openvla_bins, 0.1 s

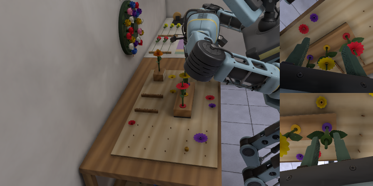R 241 -140 1272, -2 84 54, 9 -54 84, 29. L 278 -112 1080, 10 84 53, -88 33 -34, 65. Base. Camera 1545, -10 -84 -53

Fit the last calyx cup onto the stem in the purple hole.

128 128 128 128 128 128 80 128 128 128 128 128 128 142 128 128 128
